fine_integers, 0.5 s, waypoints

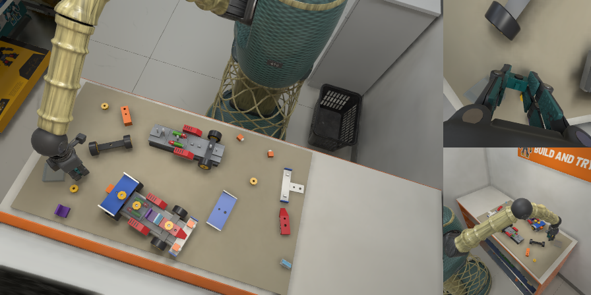R 779 -555 62, 0 0 -100, 57 82 0, 33. Base. Camera 1020 -96 1083, -42 -1 -91, -26 96 11
77894,-55538,6233,-9390,-29971,64,3295,0,0,0

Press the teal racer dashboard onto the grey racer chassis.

75241,-51079,12105,-3309,-31284,45,0,4,1,2
